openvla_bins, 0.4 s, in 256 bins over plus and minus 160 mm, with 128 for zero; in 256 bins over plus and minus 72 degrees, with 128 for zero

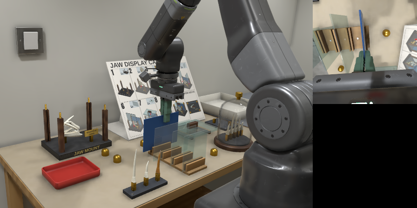R 29 46 1007, -4 96 27, -66 -23 72, 2. Base. Camera 436, 4 -96 -27

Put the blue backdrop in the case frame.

121 80 115 136 127 132 0 128 128 128
